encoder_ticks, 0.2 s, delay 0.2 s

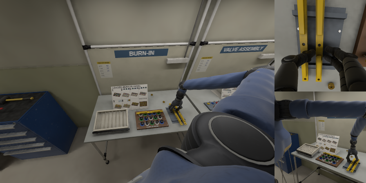R joints 85 93 -121 97 -54 -4 33, 414 -802 33, 0 1 -100, 50 86 0, 28, tips 0 -26 176, 15 25 178, -15 24 178. Torso joints 922. Base. Camera 121 -62 888, 62 -45 -64, -59 -81 0
3014,3108,671,3150,1430,2006,2419,28,0,-26,176,15,25,178,-15,24,178,922,0,0,2048

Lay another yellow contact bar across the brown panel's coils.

3011,3106,669,3149,1436,2006,2420,23,0,-22,176,15,21,178,-15,19,178,922,0,0,2048
